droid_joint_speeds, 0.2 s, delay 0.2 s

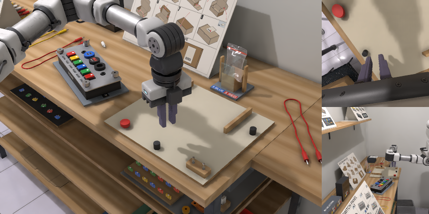R joints -18 96 87 116 83 91 11, 572 -281 86, 0 2 -100, 94 -33 -1, 16. Torso joints 632. Base. Camera -36 -823 736, 59 54 -60, 66 -75 -4

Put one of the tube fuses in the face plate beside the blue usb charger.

[0.40, -0.04, 0.10, -0.28, 0.06, -0.06, -0.11, 0.85, -0.004, 0.000, 0.000, 0.00]
